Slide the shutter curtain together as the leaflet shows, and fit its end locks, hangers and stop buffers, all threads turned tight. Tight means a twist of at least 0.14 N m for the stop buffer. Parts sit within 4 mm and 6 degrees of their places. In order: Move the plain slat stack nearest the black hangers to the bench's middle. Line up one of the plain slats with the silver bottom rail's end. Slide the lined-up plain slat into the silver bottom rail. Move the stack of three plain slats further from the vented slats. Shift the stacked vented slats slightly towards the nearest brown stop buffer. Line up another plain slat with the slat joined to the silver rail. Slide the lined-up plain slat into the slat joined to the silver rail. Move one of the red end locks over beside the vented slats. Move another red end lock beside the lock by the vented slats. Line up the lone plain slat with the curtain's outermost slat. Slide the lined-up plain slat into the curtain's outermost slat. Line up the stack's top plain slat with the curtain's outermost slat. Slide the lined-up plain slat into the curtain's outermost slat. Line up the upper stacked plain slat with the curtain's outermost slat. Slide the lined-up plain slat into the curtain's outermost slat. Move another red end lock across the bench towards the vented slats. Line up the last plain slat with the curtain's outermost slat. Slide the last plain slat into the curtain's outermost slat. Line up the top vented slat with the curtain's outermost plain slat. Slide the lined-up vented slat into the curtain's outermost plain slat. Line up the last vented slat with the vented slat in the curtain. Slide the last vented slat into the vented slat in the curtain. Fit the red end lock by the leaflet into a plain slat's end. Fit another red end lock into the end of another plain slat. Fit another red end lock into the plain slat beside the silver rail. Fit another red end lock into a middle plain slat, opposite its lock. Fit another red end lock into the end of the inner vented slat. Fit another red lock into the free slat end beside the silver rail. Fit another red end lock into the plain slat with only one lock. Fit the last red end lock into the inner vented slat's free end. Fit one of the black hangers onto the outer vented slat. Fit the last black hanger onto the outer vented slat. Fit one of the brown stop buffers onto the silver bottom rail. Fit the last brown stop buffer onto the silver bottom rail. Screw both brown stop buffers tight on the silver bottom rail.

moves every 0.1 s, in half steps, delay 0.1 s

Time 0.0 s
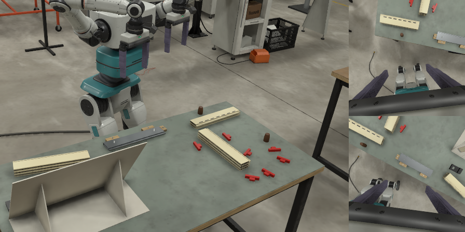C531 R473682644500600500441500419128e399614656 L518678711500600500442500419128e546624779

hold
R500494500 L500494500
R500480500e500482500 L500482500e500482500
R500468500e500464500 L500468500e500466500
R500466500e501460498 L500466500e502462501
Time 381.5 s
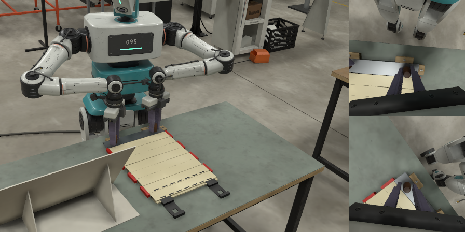C531 R458748609501600499520500598037e384678592 L499748637501600500567500574037e569670660

hold
hold
hold
R500500500500500500470 L500500500500500500470
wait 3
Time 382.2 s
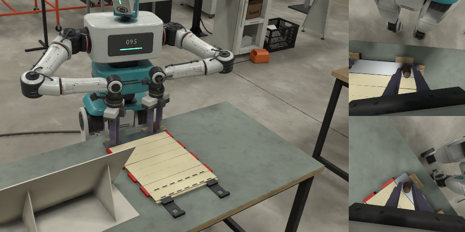C531 R458748609501600499519500598025e384678592 L499748637501600500567500574037e569670660

hold
hold
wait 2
L498500504502512500500
L499500506502524500500
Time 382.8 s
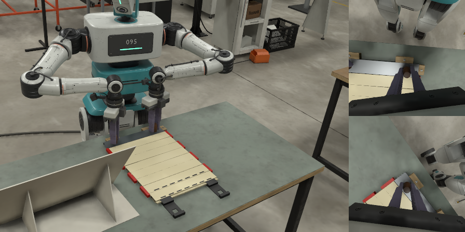C531 R458748609501600499519500598025e384678592 L499748637501600500567500574024e569670660

L499500508502530500500
L500500500500496500500
hold
hold
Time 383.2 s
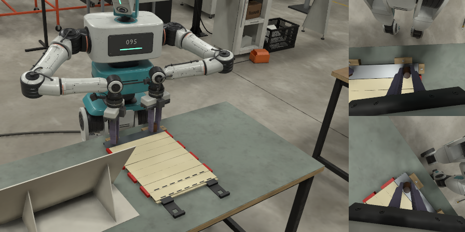C531 R458748609501600499519501598025e384678592 L498748638501600500572500569024e569670660

hold
hold
R500500500500512500500
R500500500500524500500
R500500500500500500500 L500500500500500500500
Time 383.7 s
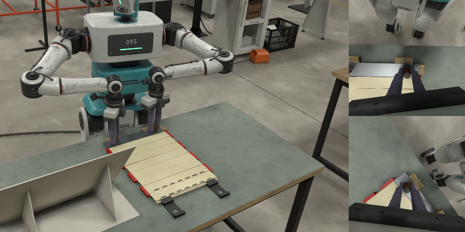C531 R458748609501600499524500597025e384678592 L498748637501600500572500570024e569670660

hold
hold
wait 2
R500500500500500500500 L500500500500502500500
R500500500500512500500 L500500500500514500500
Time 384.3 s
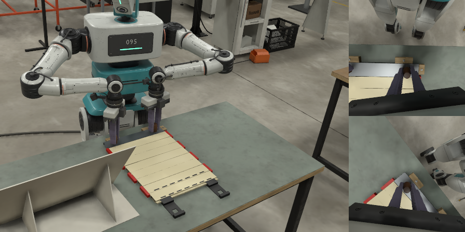C531 R458748609501600499523500597025e384678592 L498748637501600500572500569024e569670660

R500500500500526500500 L500500500500526500500
R500500500500532500500 L498500500500532500500
R500500500500534500500 L498500502500536500500
R498500502500534500500 L498500502500534502500
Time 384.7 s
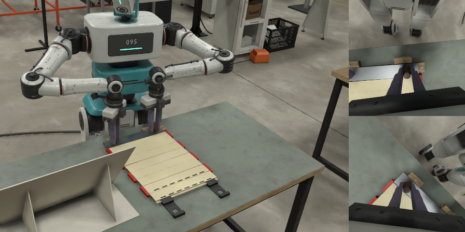C531 R458748609501600499539500592025e384679593 L499748637501600500583499556025e569669660

R498500502500530500500 L498500502500532502500
R500500502502526500500 L498500502500526500500
R500500502502520500500 L498500500500520500500
R500500502500512500500 L498500500500514500500
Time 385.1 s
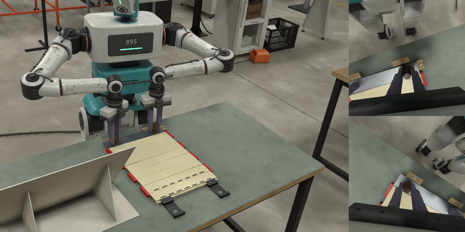C531 R458748609501600499556500583026e384680593 L499748637500600500592500540025e569668660

hold
hold
R500500502500500500512 L498500498500500502512
hold
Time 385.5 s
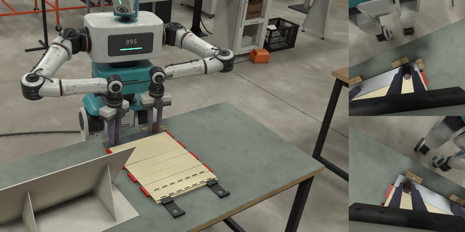C531 R458748609501600499560500580025e384680593 L499748638501600500594499535025e569668660

hold
hold
hold
hold
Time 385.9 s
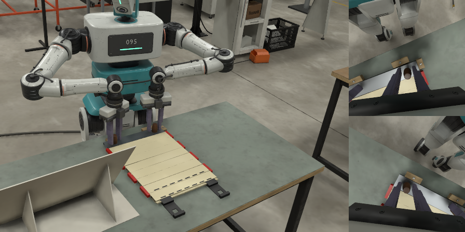C531 R458748609501600499560500580037e384680593 L498748637500600500594500535037e569668660

L500500500
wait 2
R500488500500500500533 L500488500500500500533
R500474500 L500476500
R500460500 L500460500
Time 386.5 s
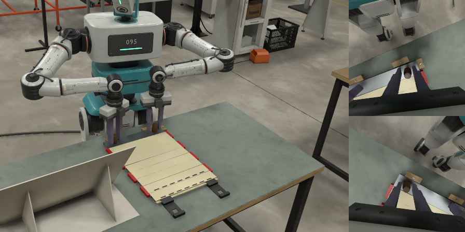C531 R458745609501600499560500580045e384679592 L498746637500600500594500535040e569667660

R500450498500498500500 L502448502500498500500
R500434496502484502500 L504434502502482500500
R497426494502464504500 L506424501504460502500
R495434491503436506500 L510432501506432503500e512460515
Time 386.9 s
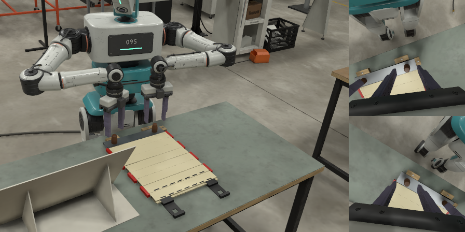C531 R458731608500600500549500587070e385673591 L499732638499600501588500548070e571660661

R490448487503412510500e513462492 L514448500507408505500e517468522
R490454483501402512500e515450492 L514456498507396507500e524478529
R492454481499398512500e515436492 L514458498507394509500e526480535
R492456481497398512500e510436497 L514456498503394512500
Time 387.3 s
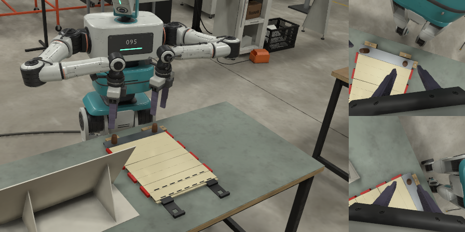C531 R456720605493600498480501598070e388662589 L502721637492600502532500595070e576654668

R491456479495398511500e506444501 L516456496501394512500
R493456479495398509500e501444506 L515456494499394510500
R493456479493398509500e491456507 L515456494499394510500
R495454478491400507500e485470508 L517456494497396508500
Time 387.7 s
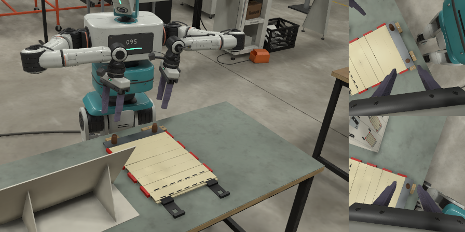C531 R454712601491599488423500564070e388652590 L505712637486599494463501593070e580650676

R498456480489400505500 L519456494493396509500
R500456480488398501500 L521456493491394507500
R500456480490398501500 L523456493493394505500
R500456482490402499500 L523458493492396503500
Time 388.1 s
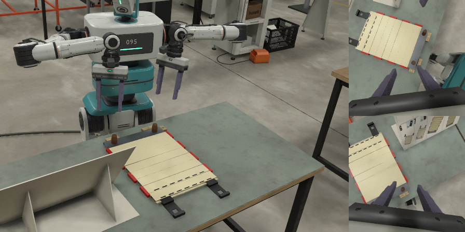C531 R454701596505597476402500483070e379648593 L510701635493597476404500529070e582641684

R500460484490408497500 L524460495492402501500e479444494
R501466488492422497500 L522466499492418499500
R501474492494440497500 L516474500494436499500
R502486496498466498500 L510486499498464500500
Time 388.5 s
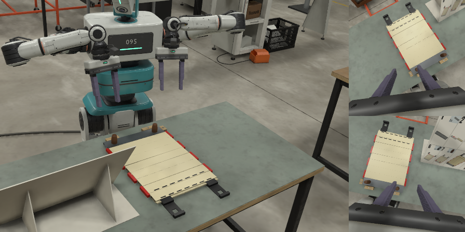C531 R454694593520595477425500434070e370650596 L514694635509595471404500472070e579633683

L504496500500488500500
hold
L500500500
L496506500500500500471
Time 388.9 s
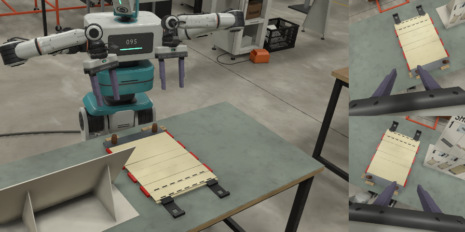C531 R454693593522595479431500427070e368651597 L515693635512595472408500462070e577630682

L486540502506496503500
L472580503515490506500
L462608502521486510500
L454624503521484512500e476554434
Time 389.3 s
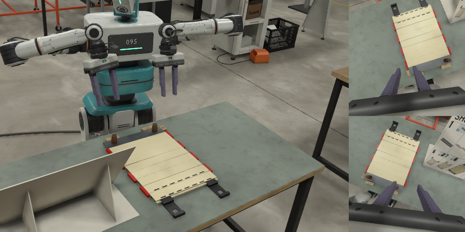C531 R454693593522595479431500427070e368651597 L510708635509598482410500456041e574637672

L452628506522484514500e475564439
L453624508522486514500e480572448
L464604506516488512500
L476576503509492507500
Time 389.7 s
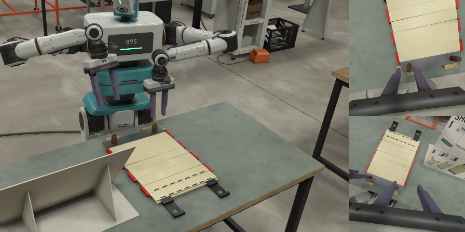C531 R454693593522595479431500427070e368651597 L501735636502600498416500446041e569651661

L488540501504496504500
R500500500
hold
hold
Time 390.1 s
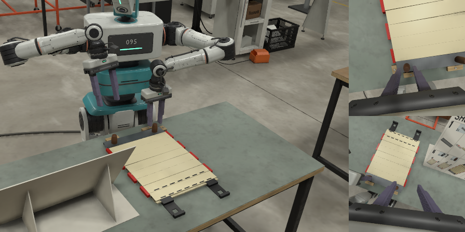C531 R454693593522595479431500427070e368651597 L499740637500600500417500445041e568655659

hold
L500518500
L502536500
L500536500
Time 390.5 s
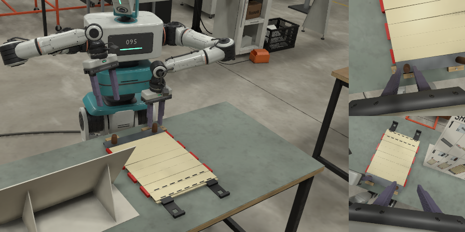C531 R454693593522595479431500427070e368651597 L499744637500600500417500445041e568657659

L500526498
L500514500
hold
hold
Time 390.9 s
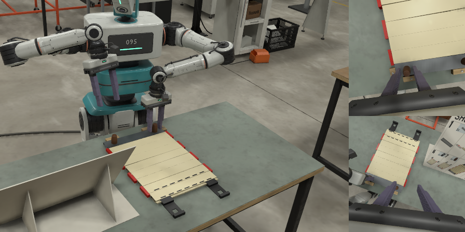C531 R454693593522595479431500427070e368651597 L499747636500600500417500445041e568659658

L500500500
L500500500500500500460
hold
hold
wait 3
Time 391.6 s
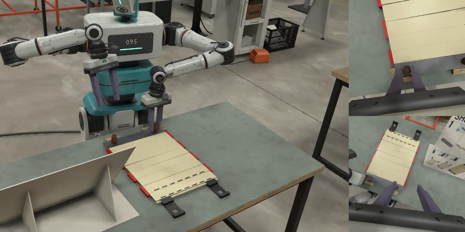C531 R454693593522595479431500427070e368651597 L499747636500600500417500445025e568659658

hold
L498500504
L497500508
L497500508
hold
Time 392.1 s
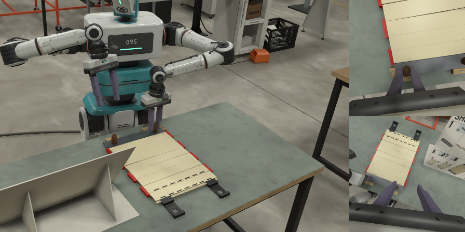C531 R454693593522595479431500427070e368651597 L499747637500600500417500444024e568659658

hold
R500486500 L498500504500502502517
R500476500
R500494500e500492502
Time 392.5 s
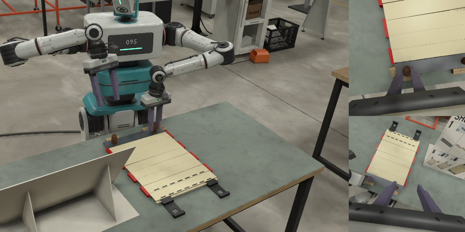C531 R454691593522595479431500427070e368650597 L499747637500600499417499444024e568659659

R500518500e496502502
R500518500e496506500
Re500502500 L500498500
L500490500
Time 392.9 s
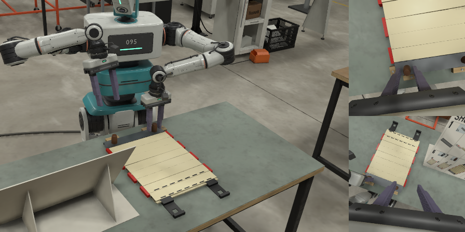C531 R454693593522595479431500427070e368650597 L498747638500600500417499445041e568659659

L500474500
L504450500498502498500
L510428497496504496500e505452511
L522410495491508493500e509436521
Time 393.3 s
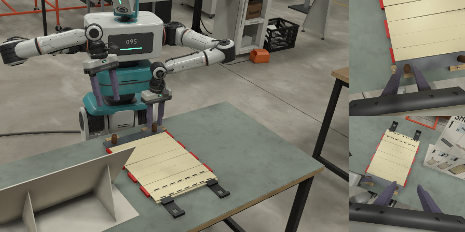C531 R454693593522595479431500427070e368650597 L499739638500600498416499445041e569653660

L533396492487512491500e516430536
L539390491483514490500
L541388493480514488500
L541390493481514488500
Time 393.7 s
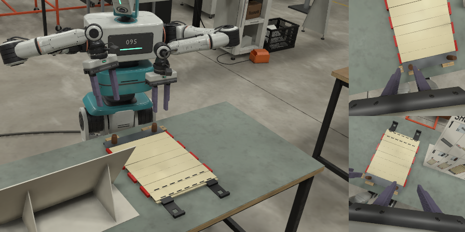C531 R454693593522595479431500427070e368650597 L506716636506599486412499453041e574638670

L539396491481512490500
L533416492485510492500
L523438493489508493500
L511468495
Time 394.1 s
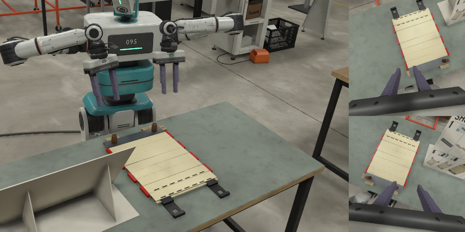C531 R454693593522595479431500427070e368650597 L514696635510596473408499461041e577631681

L504490498
hold
hold
hold
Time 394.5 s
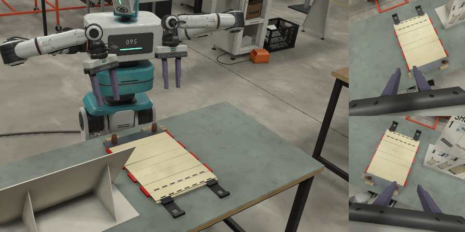C531 R454693593522595479431500427070e368650597 L515693634511595471407499462041e577631681

hold
hold
hold
hold
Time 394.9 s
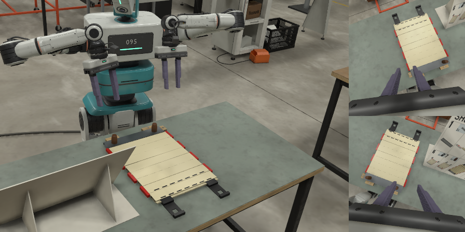C531 R454693593522595479431500427070e368650597 L515693634511595471407500462041e577631681

hold
hold
hold
hold
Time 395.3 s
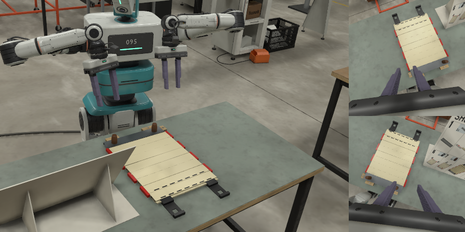C531 R454693593522595479431500427070e368650597 L515693634511595471407500462041e577631681

done
